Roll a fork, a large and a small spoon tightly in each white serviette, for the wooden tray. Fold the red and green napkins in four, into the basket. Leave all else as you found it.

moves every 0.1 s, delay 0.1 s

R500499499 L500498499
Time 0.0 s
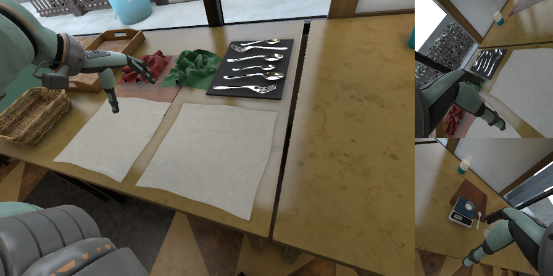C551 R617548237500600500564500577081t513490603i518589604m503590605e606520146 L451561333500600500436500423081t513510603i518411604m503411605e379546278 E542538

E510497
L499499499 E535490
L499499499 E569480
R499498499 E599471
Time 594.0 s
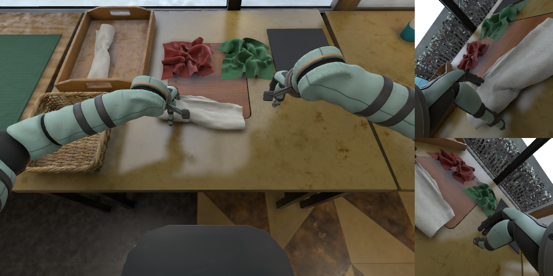C562 R550609337500600496499504600014t513526604i518553605m503553605e617573281 L480630343500600500491500400081t512510603i518412605m504410606e411585284 E500552

L500500499
hold
hold
hold
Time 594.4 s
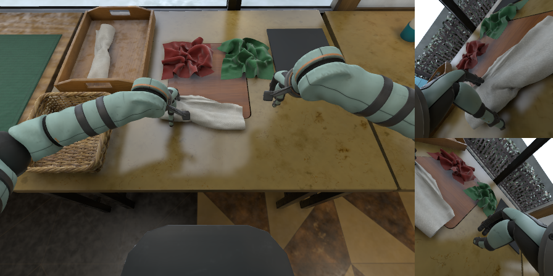C562 R550609337500600496499504600014t513526604i518553605m503553605e617573281 L480631343500600500491500400081t512510603i518412605m504410605e411585284 E500552

hold
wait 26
Lt500492501i500505501m500505500
Lt500486501i500510501m500510500
L500498499t500485501i500511500m500511500
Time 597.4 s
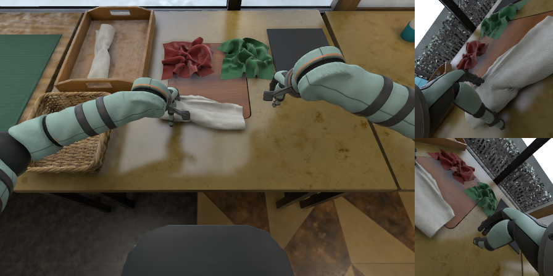C562 R550609337500600496499504600014t513526604i518553605m503553605e617573281 L480631343500600500491500400079t512506604i518416606m504413605e411585284 E500552

L500497499t500488500m500511500
L500497499500499499500t500488500i500507499m500512500
Lt500494500i500511500m500512500
Lt500494500i500506500m500511500
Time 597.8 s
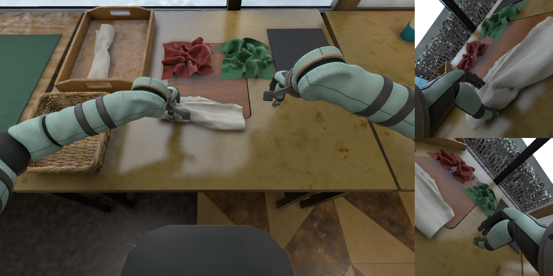C562 R550609337500600496499504600014t513526604i518553605m503553605e617573281 L480630343500600500491500400051t512490605i518427605m504427606e411585284 E500552

Li500505500m500505500
Lt500499500i500501500m500501500
Lt501494499i500505499m500501499
Lt501489498i500508499m500504499
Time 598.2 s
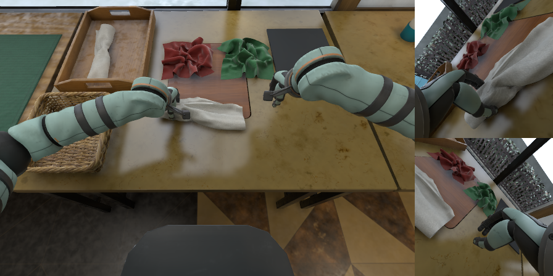C562 R550609337500600496499504600014t513526604i518553605m503553605e617573281 L480630343500600500491500400042t512488605i518433605m504433606e411585284 E500552

Lt501487498i500508499m500505499
Lt501490498i500507499m500505499
Lt500496500i500504500m500504500
Lt500500501i500501500
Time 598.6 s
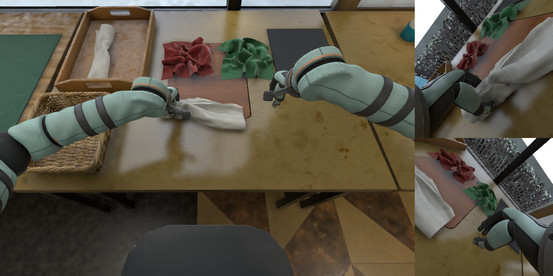C562 R550609337500600496499504600014t513526604i518553605m503553605e617573281 L480630343500600500491500400024t514476603i518442604m504437604e411585284 E500552

Lt499501501
Lm500502500
Lt500501500
hold
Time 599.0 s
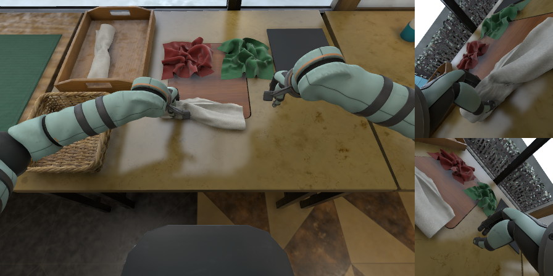C562 R550609337500600496499504600014t513526604i518553605m503553605e617573281 L480630343500600500491500400024t513478604i518443604m504440605e411585284 E500552

Lt500501500
Li500499501
Lt500501501
Lt500505501i500495501m500496501
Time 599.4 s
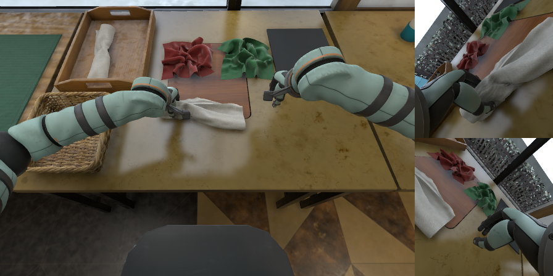C562 R550609337500600496499504600014t513526604i518553605m503553605e617573281 L480630343500600500491500400026t513479604i518442605m504440605e411585284 E500552

Lt500513501i500488501m500489501
Lt500517500i500483500m500484500
Lt500515500m500486500
Li500492499
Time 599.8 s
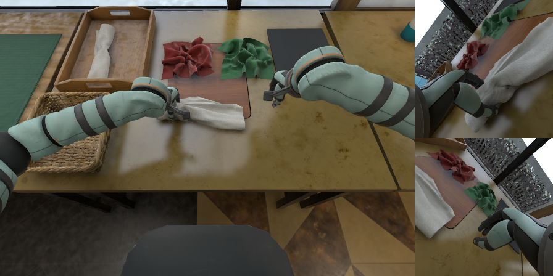C562 R550609337500600496499504600014t513526604i518553605m503553605e617573281 L480630343500600500491500400056t513494605i518426606m504426605e411585284 E500552

Lm500497500
hold
hold
Lt500498500i500503500m500501500
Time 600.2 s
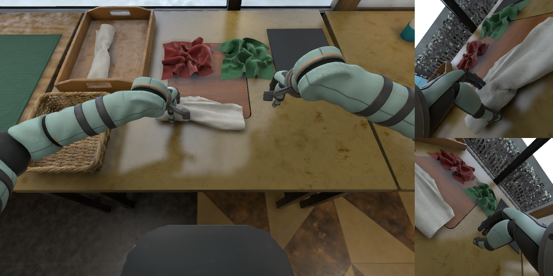C562 R550609337500600496499504600014t513526604i518553605m503553605e617573281 L480630343500600500491500400063t513499605i518423605m504423605e411585284 E500552

Lt500493500i500507500m500503499
Lt500488500i500509500m500505499
Lt500490500m500504500
Li500505500m500504500
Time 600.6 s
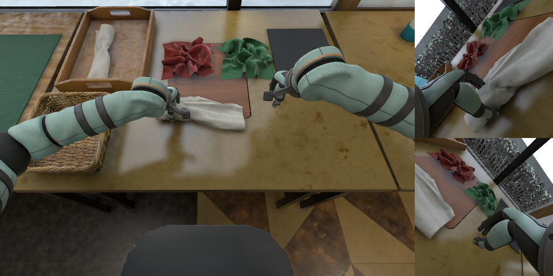C562 R550609337500600496499504600014t513526604i518553605m503553605e617573281 L480630343500600500491500400048t513489605i518432605m504427605e411585284 E500552

Lt500499499m500504500
L500494499t500504500i500497501m500499500
L500489499t500513501i500487501m500491501
L500486499t500518500i500484501m500485501
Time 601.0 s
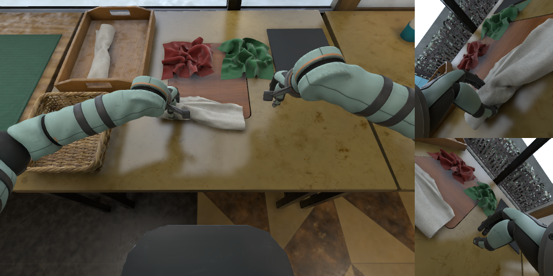C562 R550609337500600496499504600014t513526604i518553605m503553605e617573281 L480628343501600500491500400052t513493605i518429606m504427605e411584284 E500552

L500486500t500515499i500485499m500487500
L500487499
L500487499
L502486499502501500500
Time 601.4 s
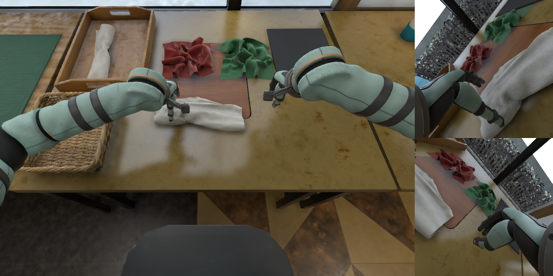C562 R550609337500600496499504600014t513526604i518553605m503553605e617573281 L480623343500600500491500400080t513507604i518414605m504414605e411582286 E500552

L505486498503503500500e500493504
L507486497503504500500t500501500
L507487498504503500500
L509491498504503499500
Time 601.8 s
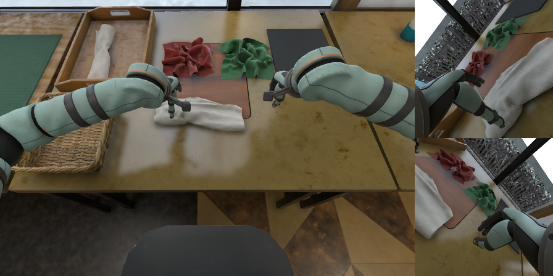C562 R550609338500600496499504600014t513526604i518553605m503553605e617573281 L483618343500600505487505401081t513508604i518414605m504414605e411580287 E500552

L511495497503504499500
L512497497503504499500
L512497497504504499500
L512498496504504499500
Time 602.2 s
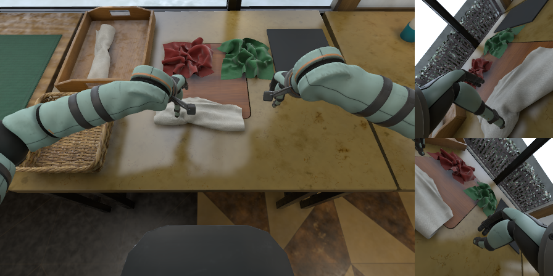C562 R550609338500600496499504600014t513526604i518553605m503553605e617573281 L488616342502599510481510402081t513508604i518414605m504414605e413581287 E500552

L511498496504504499500
L507498498
hold
L500498499
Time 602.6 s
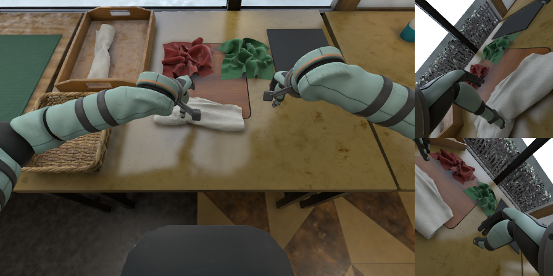C562 R550609338500600496499504600014t513526604i518553605m503553605e617573281 L491616342503599513478514403081t513508604i518414605m504414605e414582288 E500552

hold
L499498500t500498500i500501500m500502500
L495498503498499500500t500493500i500506500m500508500
L491499506496497501500t500489501i500510500m500512500
L489499507495496501500t500489500m500512500
L489498508494496501500t500491499i500508499m500512500
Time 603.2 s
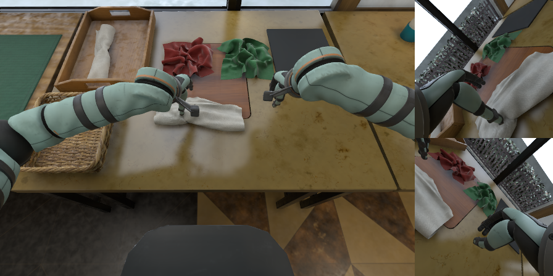C562 R550609338500600496499504600014t513526604i518553605m503553605e617573281 L489616344502600509481510402064t513499605i518423606m504423605e413581288 E500552

L489498508494497501500t500491499i500510499m500512500
L489498507494497501500t500490500i500511500m500512500
L489498507494496501500t500489500i500512500m500512500
L489499508494496501500t500489500i500511500m500505500
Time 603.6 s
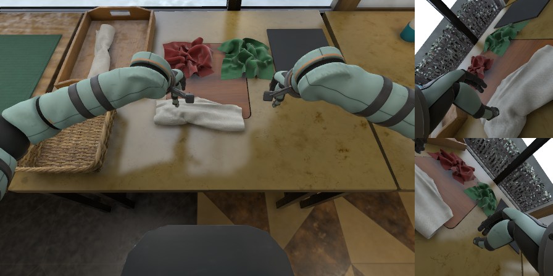C562 R550609338500600496499504600014t513526604i518553605m503553605e617573281 L484616347501600500486500401040t513488605i518434605m504437605e413578290 E500552

L489499508495496501500t500491500i500505500m500504500
L489498507495496501500t500497500i500504500
L491500506495497501500t500501500i500501500m500501500
L493502505496498501500t500497499i500504499m500502499
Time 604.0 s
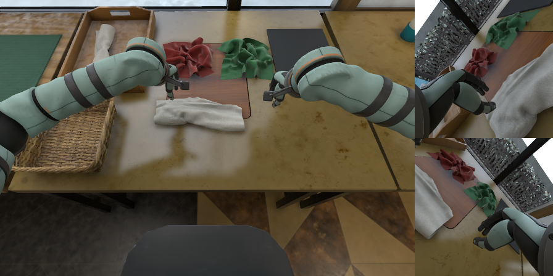C562 R550609337500600496499504600014t513526604i518553605m503553605e617573281 L479617350500600491491491401025t513480605i518442605m504443605e414576291 E500552

L494502505496498500500t500498500i500501500m500501500
L494503505496498500500t500497500i500501500
L494503504496498500500t501493499i500504500m500502500
L493503504497498501500t499500500i500499500m499500500
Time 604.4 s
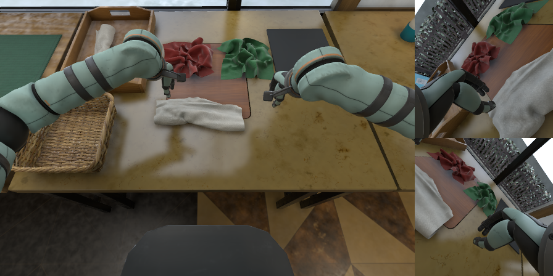C562 R550609337500600496499504600014t513526604i518553605m503553605e617573281 L476619353500599485495485401021t513478604i518444605m504444605e414575292 E500552

L493503504497497501500t500502500
L494503504496497500500m500499500
L496501502
hold
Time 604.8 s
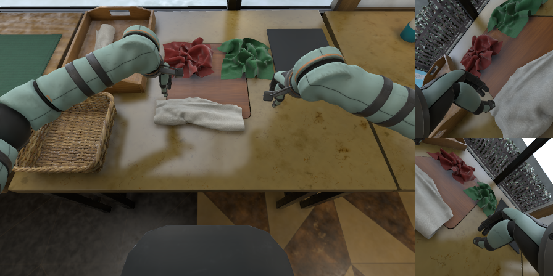C562 R550609337500600496499504600014t513526604i518553605m503553605e617573281 L474620355500598479498479402022t513478604i518443605m503444605e415575292 E500552

L499499499
hold
R498499499t500498500i500502500m500502500 L499498499
R487498500501501499500t500492500i500508500m500507500 L492489494502502500500
R474497501t500487500i500513500m500513500 L483480487504504500500
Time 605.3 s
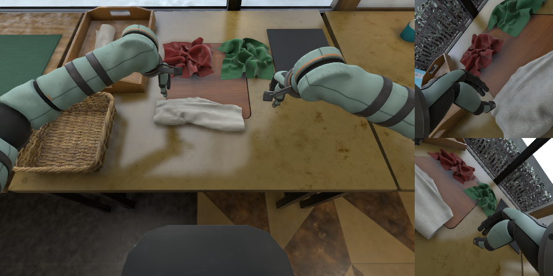C562 R550609338500600496499504600016t513525605i518554605m503554605e615573282 L473620355500598480498480402023t513478604i518443605m504444605e413574292 E500552

R467497500501502498500t500483500i500517500m500516500 L478476484505504500500
R466497500501502498500t500482500i500518500m500518500 L477475484505504499500
R467497501501502499500t500484500i500516500m500516500 L477475483505505499500
R468498501501502499500t500489500 L478475484505505500500
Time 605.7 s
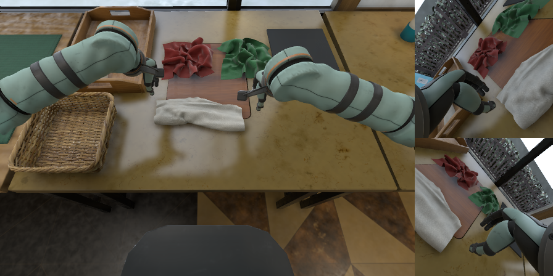C562 R536609338503600498502502600055t513506605i518574606m503573606e603576291 L464610348499599488491488401023t513478604i518443605m504444605e401569285 E500552

R470500500501502498500 L478479481504505500500
R472501500501502498500 L478483478502505499500
R472501500501502499500 L478484476502505499500
R472501500500502499500 L478485476502505500500
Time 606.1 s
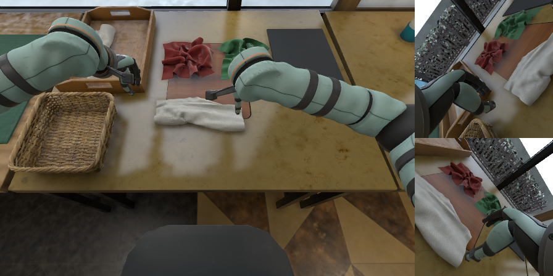C562 R523610339505600499505501600070t512498605i518581606m503581606e589577297 L454602340500600494484494402023t513478604i518443605m504444605e389563274 E500552

R473502499500502498500 L478485476501506500500
R474502500501503498500 L478485477501506499500
R474502500 L478485476502505499500
R474501500501502499500 L477485476502505500500
